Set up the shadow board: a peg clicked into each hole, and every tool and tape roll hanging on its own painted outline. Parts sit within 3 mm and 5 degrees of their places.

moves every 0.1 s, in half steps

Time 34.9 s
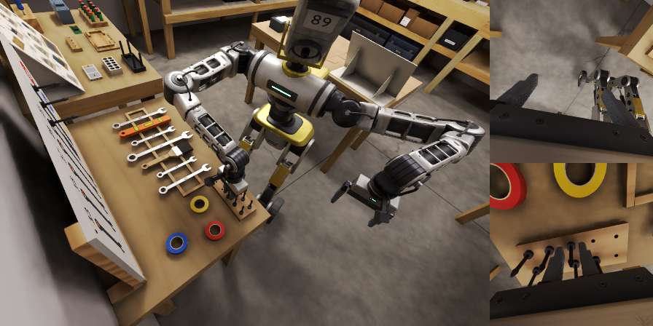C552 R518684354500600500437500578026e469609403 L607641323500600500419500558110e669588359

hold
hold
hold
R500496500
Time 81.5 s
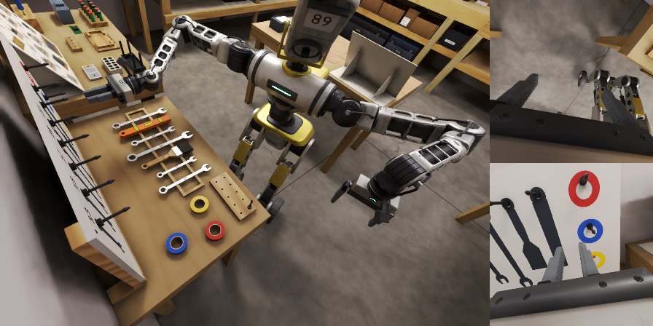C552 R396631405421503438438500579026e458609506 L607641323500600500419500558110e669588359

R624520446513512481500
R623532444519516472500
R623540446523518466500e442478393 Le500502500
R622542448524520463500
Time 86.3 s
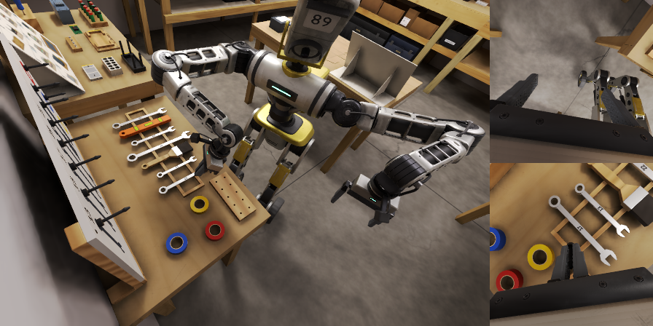C552 R484669368452587492485501599007e459600414 L607641323499600500419500558110e669588359

R369490554496484532500
R369490554494484532500e450476593
R371490555492486531500e457480599
R371492555493486529500
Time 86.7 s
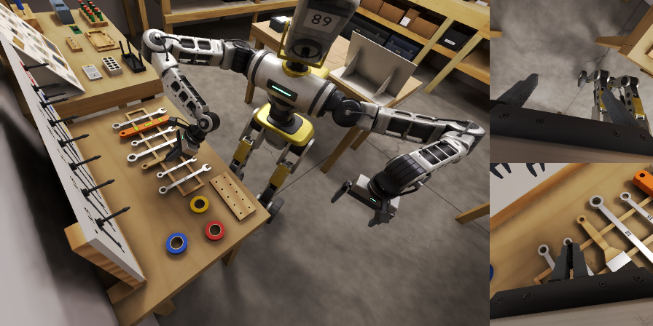C552 R456667380435574482473501596007e448595434 L607641323499600500419500558110e669588359

R372492553493486529500e466522623
R372490551490484531500e473552642
R372490551488484530500e488558649
R370486550486484532500e505548647
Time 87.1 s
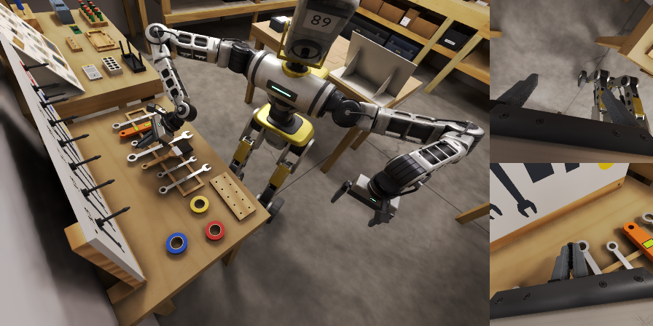C552 R428665391424557469463500593007e442603463 L607641323499600500419500558110e669589359

R368484550486484534500e519530630 Le501494502
R369484546483482535500e530524612
R370480544481480535500
R370478544478480538500
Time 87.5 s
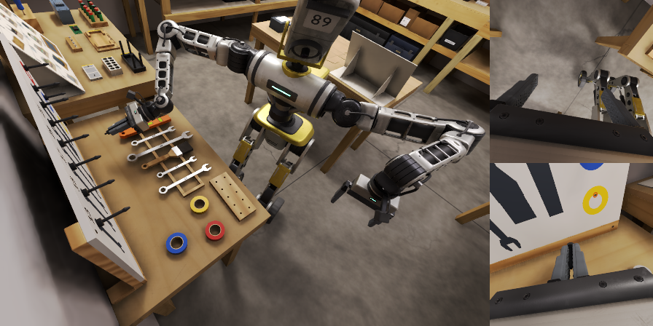C552 R400661401418531453450500587007e447609488 L607641323499600500419500558110e669588359

R371474540476478539500
R379476532475478535500
R392480521478480530500
R421486501485486519500
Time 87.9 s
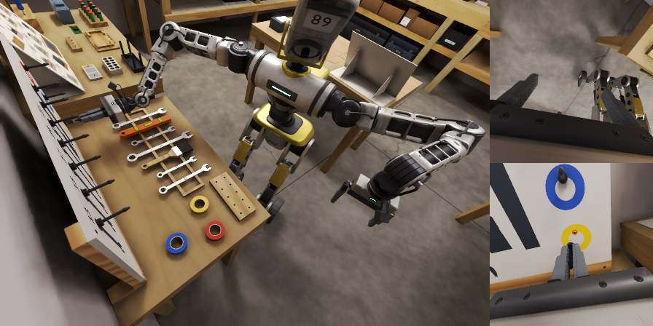C552 R376657407422503438438499578007e449611491 L607641323499600500419500558110e669588359

R450494486
R475496486496500501500
hold
hold
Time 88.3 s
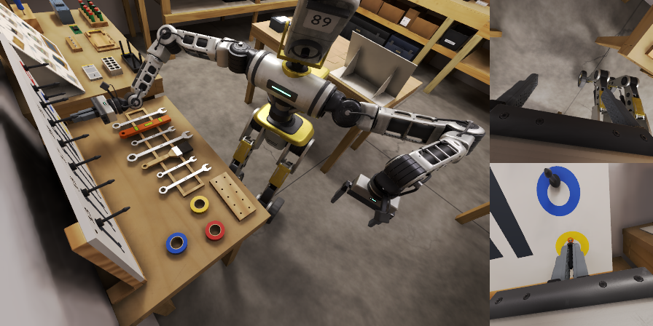C552 R371657405422500437437500578007e447612486 L607641323500600500419500558110e669588359

hold
R492498490
R483498484
R480498483
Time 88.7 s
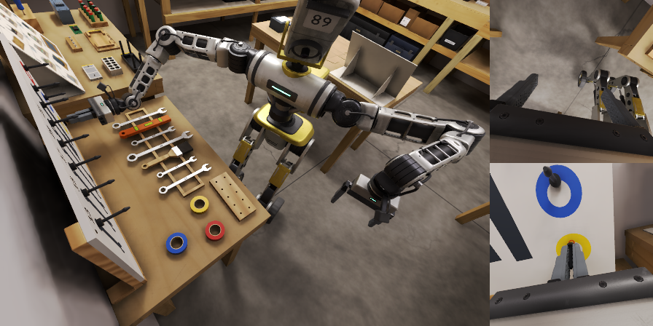C552 R369656403422500437437500578007e446612484 L607641323500600500419500558110e669588359

R479500485
R478500482
R474500479500500500500
R479500478
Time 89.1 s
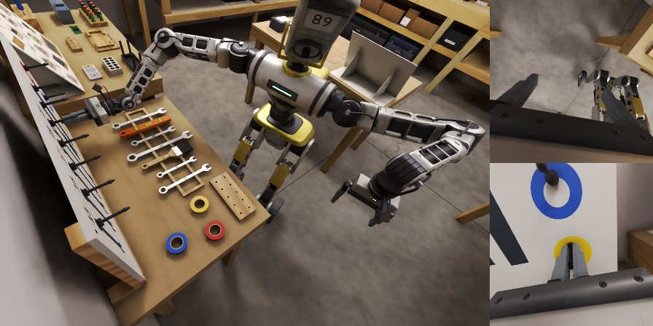C552 R366656401422500437437500578007e445613480 L607641323499600500419500558110e669588359

R485500486
R492498492
R500498498
R502498500
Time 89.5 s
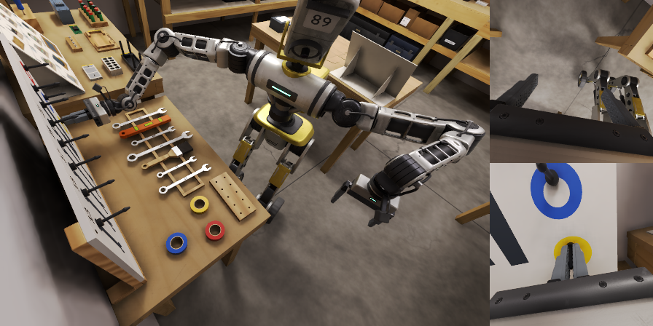C552 R366656401422500437437500578007e445613481 L607641323500600500418500558110e669588359

hold
hold
R502498499500498500519
hold
R500500498
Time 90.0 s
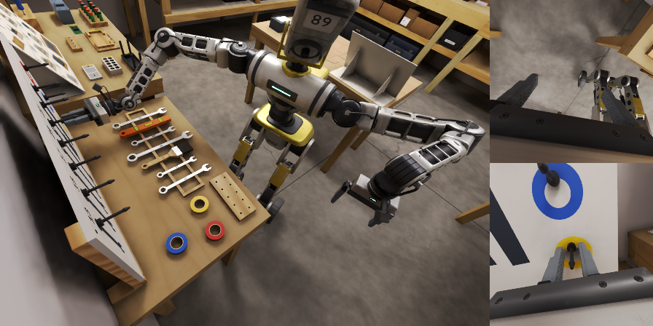C552 R367656401423500437437500577026e445613481 L607641323500600500419500558110e669588359

hold
R503500503
R520500517
R541500533
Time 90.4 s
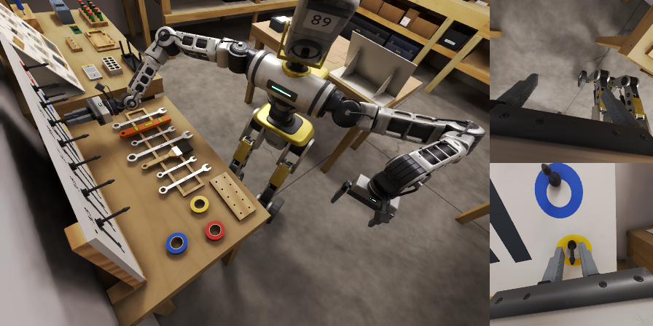C552 R370656403423500437437500577026e446613483 L607641323500600500419500558110e669588359

R570504542503500495500
R591508541509500488510
R605516518520502476500
R612526490529502466500
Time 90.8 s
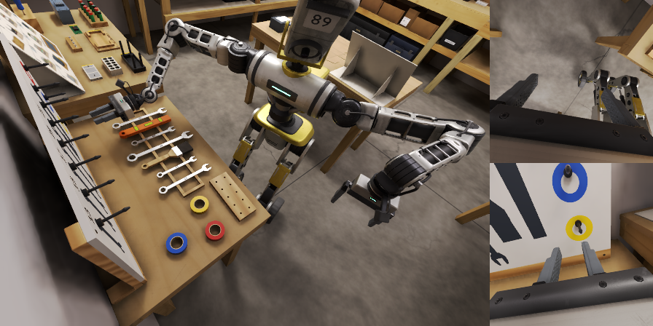C552 R389659409423517439438500578036e452610498 L607641323500600500419500558110e669588359

R617526469530498462500
R617524461530498460500
R618520455532498461500
R624520450532498463500
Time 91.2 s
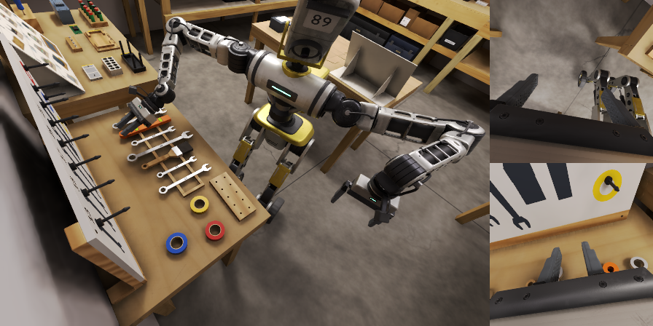C552 R415663401433550446437500578036e453609499 L607641323500600500419500558110e669588359

R624518450530498462500e463490431 Le500500500
R623516452530500462500
R621512453532500461500
R625518454535500459500
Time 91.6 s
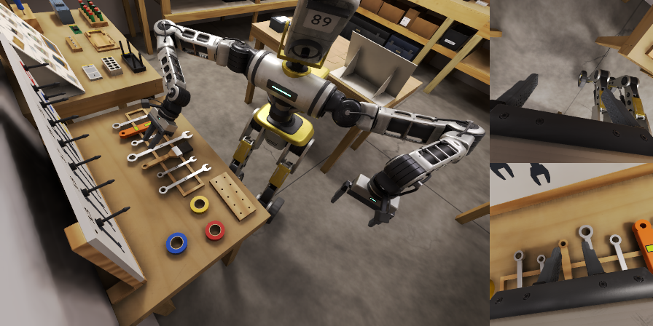C552 R441666391451578460437500577036e445606481 L607641323500600500419500558110e669588359

R619518459535500459500
R615518469533500457500
R590518477528500464500e499486413
R562522484518500476500 Le500498500
